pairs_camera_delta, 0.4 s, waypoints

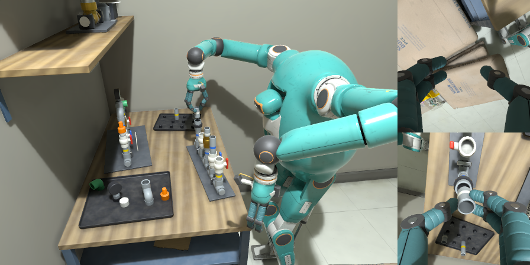R -7 -111 1244, 3 88 48, -91 22 -35, 14, tips 0 -15 144, 12 16 146, -12 17 146. L 176 246 783, 2 87 50, 51 -44 74, 48, tips 0 33 145, 12 -32 146, -12 -32 147. Base. Camera 745, -3 -87 -49

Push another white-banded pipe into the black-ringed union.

R: position x=+4 y=+11 z=+8 rotation rx=-0.5 ry=-1.0 rz=+2.8 grip=-13 thumb thumb_x=+0 thumb_y=+26 thumb_z=-14 index index_x=+0 index_y=-23 index_z=-11 middle middle_x=+0 middle_y=-23 middle_z=-10 | L: position x=+0 y=+0 z=+0 grip=-1 thumb thumb_x=+0 thumb_y=-1 thumb_z=+0 index index_x=+0 index_y=-1 index_z=+0 middle middle_x=+0 middle_y=+0 middle_z=+0
